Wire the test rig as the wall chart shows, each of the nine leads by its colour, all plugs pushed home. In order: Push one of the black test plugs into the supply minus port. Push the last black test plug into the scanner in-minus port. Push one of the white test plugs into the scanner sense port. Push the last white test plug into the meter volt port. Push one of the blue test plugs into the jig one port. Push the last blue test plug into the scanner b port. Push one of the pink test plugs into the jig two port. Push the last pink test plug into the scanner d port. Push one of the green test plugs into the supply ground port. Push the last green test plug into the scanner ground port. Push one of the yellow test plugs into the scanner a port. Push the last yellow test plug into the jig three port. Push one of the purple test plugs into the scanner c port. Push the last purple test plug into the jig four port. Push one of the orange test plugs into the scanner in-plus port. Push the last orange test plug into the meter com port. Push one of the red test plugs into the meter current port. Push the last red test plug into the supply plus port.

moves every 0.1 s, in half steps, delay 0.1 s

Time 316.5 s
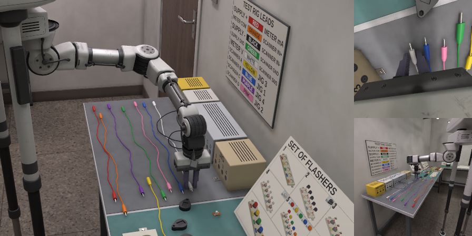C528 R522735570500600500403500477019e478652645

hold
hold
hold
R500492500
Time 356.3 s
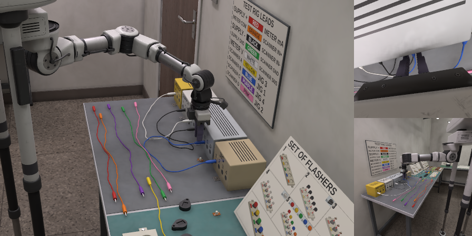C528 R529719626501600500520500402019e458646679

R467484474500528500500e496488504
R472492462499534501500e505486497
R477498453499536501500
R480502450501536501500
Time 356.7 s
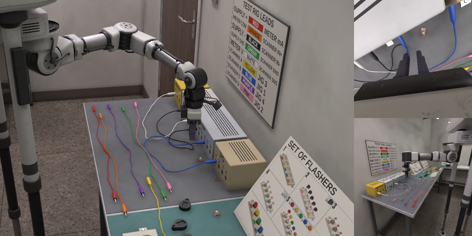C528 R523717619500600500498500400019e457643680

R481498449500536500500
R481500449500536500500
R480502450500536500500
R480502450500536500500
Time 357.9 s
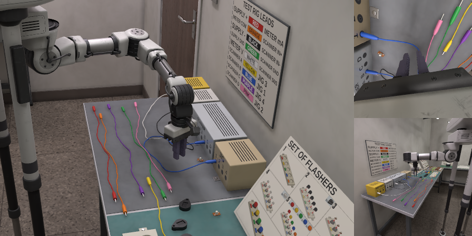C528 R511717587500600500427500432019e468644666

R480500450500536500500
R483500450500536500500
R483502450500536500500
R483502453500534500500
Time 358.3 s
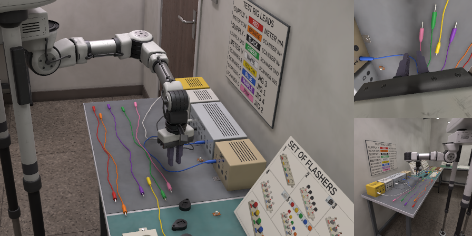C528 R507717576500600500411500454019e473643659

R485500457500530500500
R488500468500524500500
R493500478500516500500
R496500489
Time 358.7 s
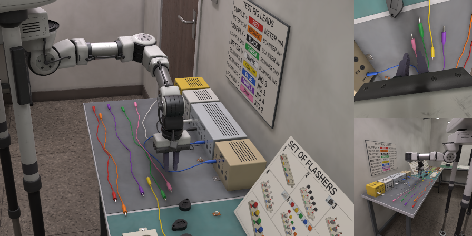C528 R505717568500600501404500473019e476644653

hold
hold
R500516500499500501500e500502500
R500534500
R500550500
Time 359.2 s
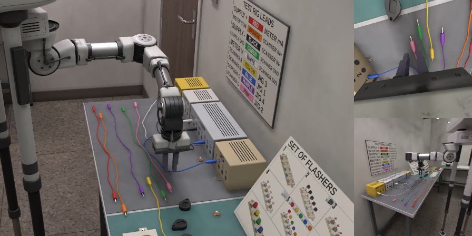C528 R504718567500600500403500475019e476644652

R500556500
R500556500
R500550500
R500538500e499516499
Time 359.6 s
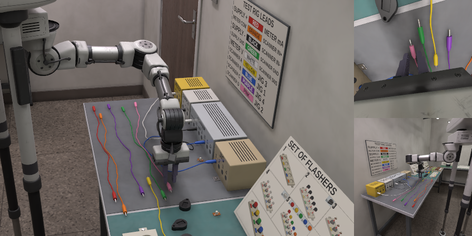C528 R504730568499600500403500475019e476650651

R500524500e500508497
R500512500e500500500
hold
hold
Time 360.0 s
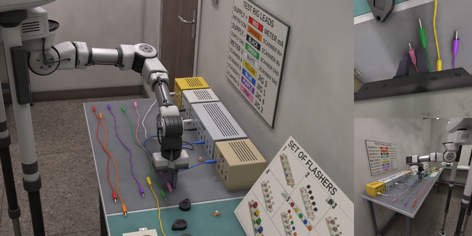C528 R504735568500600500403500475019e476653650

R500504497499500501481
hold
hold
hold
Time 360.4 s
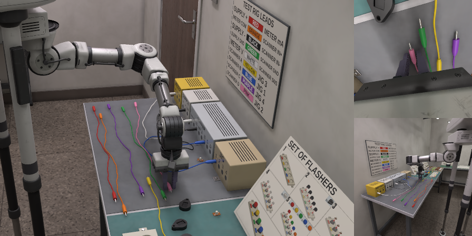C528 R504735568499600500403500475019e476653650

R499504499
hold
R497500497
R497482497
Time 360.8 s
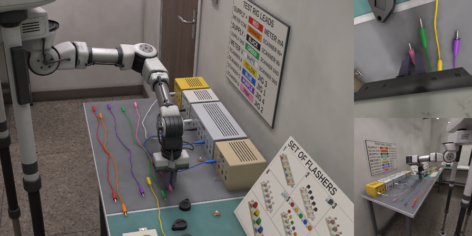C528 R505735568500600500403500475010e477652650

R500460500500498500500
R506446505500490500500
R512448508500480500500
R519462512500470500500e499476507
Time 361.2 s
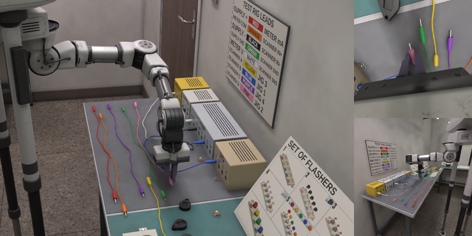C528 R505727568500600499405499470010e476650651

R521476513500464500500
R522482514500464500500
R522484514500464500500
R524486516500462500500
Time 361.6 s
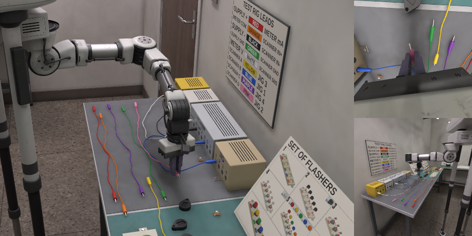C528 R509721571500600500415500447010e476646653

R522486514500462500500
R522488514500462500500
R522490514500462500500e500492500
R522492514500462500500e501490499
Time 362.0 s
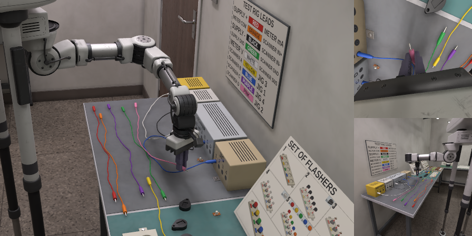C528 R514719574500600499433500426010e475646654

R524492516501462499500
R524496516500462500500
R523496513500464500500
R522500514500464500500
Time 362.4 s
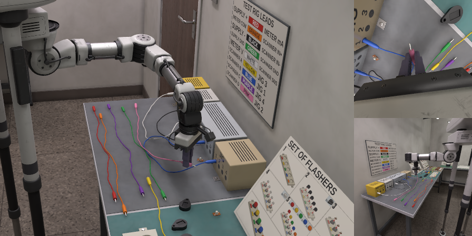C528 R519717577500600500456500410010e475645655

R522500514500462500500
R524500516500462500500e500500500
R522500514500464500500e501494499
R522500514500464500500
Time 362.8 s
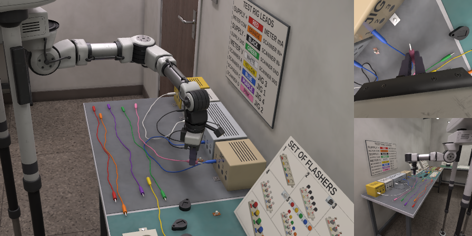C528 R524717580500600500482500402010e475646655

R521502513500464500500
R522512511500464500500
R523526510500466500500
R526540510500468500500
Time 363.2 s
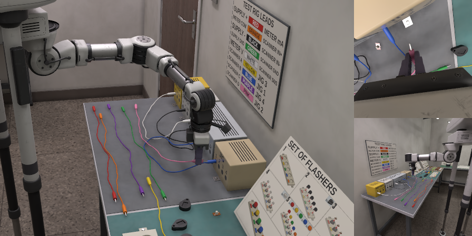C528 R528719583500600500509500400010e475647655

R527544508500474500500e505520486
R529532507500484500500e505510486
R527512505
R517504505500498500500
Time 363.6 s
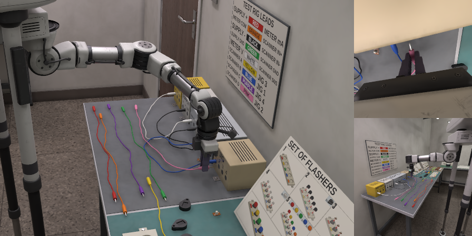C528 R534726585500600500525500403010e476650652

hold
hold
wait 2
R509498502
R514498505
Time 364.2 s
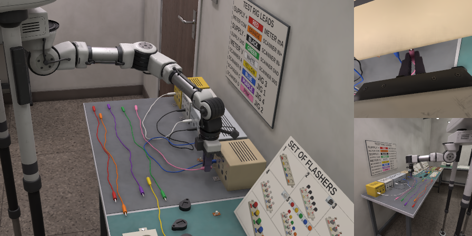C528 R536727585500600500525500403010e476651651

R517500505
R517500505500500497500
R517500505
R519500506
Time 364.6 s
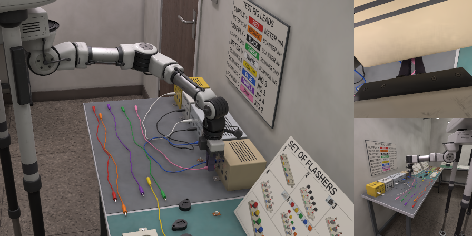C528 R539726586500600500525500403010e477651649

R523500504
R524500506
R524500506
R526500507
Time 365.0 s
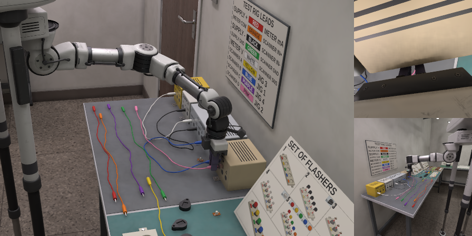C528 R541726587499600500525500403010e478652648

hold
R517500505
R509500502
R500500500
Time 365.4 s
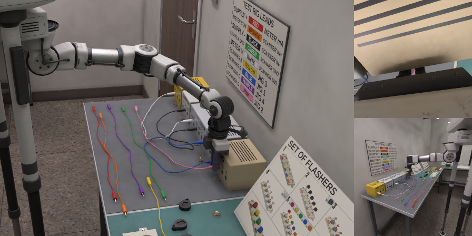C528 R542726587498600500525500403010e478652647

R499500499
hold
hold
hold
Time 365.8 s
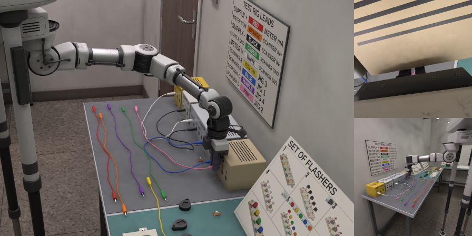C528 R542726587500600500525500403010e478652648

hold
R497498497
hold
hold
R497498497500500500510
R497498497500500500509
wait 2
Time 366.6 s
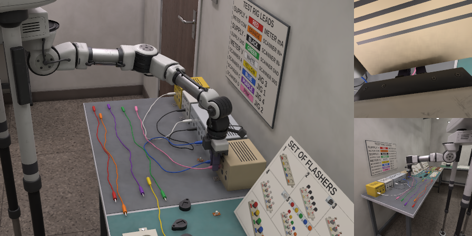C528 R542726587501600500525500403019e477652648

hold
hold
R497490500
R493468499500498500500e502480504
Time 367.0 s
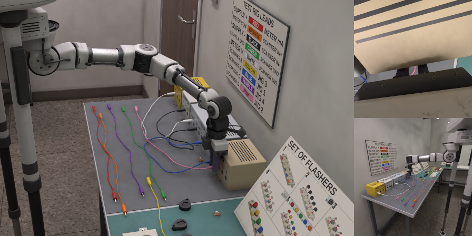C528 R542726587501600500525500403019e477652648

R484458497500492500500e499472510
R473462497500486500500e495476517
R461474511499480501500e487484536
R451482534499474501500e476488554
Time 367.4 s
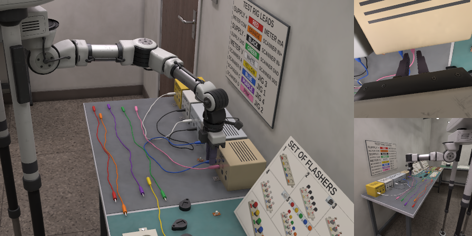C528 R538718586501600500532500405019e477647651

R443490562500470503500e462490573
R444492581500468500500e451492582
R443502594500468500500e442496587
R446502597500468500500e436494585
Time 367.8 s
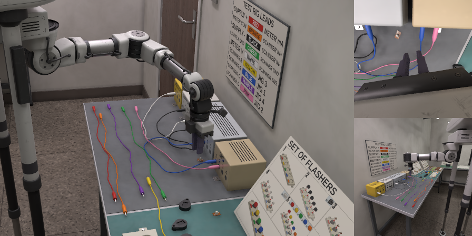C528 R526716600501600500552500415019e469645665

R448502598500470503500e431496578
R448498598500470503500e427494574
R446498597500468500500e423492568
R445504595500468500500e417498563
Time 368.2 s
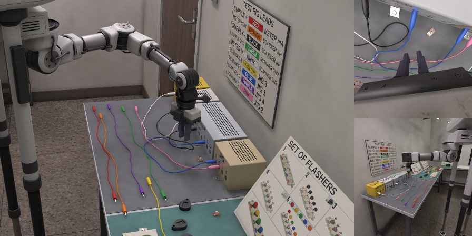C528 R515716620500600500570500429019e454644682

R448500598500470500500e413498559
R446500597500470503500e414490552
R445504595500468503500
R449500597500468500500
